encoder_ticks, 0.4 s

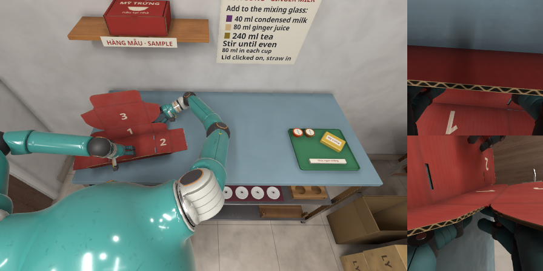R joints 71 43 -48 49 135 -79 -89, 575 -103 53, -14 92 -37, 8 39 92, 7, tips 0 -12 146, 12 13 147, -12 10 146. L joints 95 44 -87 123 49 -79 15, 441 40 22, 43 -7 -90, 4 100 -6, 75, tips 0 47 146, 12 -46 146, -12 -45 147. Torso joints 437. Base. Camera -121 -193 833, 57 -16 -80, -24 -97 2
2857,2533,1505,2611,3587,1147,1038,7,0,-12,146,12,13,147,-12,10,146,3129,2553,1053,3446,2608,1144,2216,75,0,47,146,12,-46,146,-12,-45,147,437,0,0,2048

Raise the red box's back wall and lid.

2863,2604,1469,2800,3487,1205,1074,5,0,-11,145,12,8,146,-12,10,146,3116,2558,1049,3440,2598,1165,2214,73,0,45,146,12,-47,147,-12,-45,146,436,0,0,2048
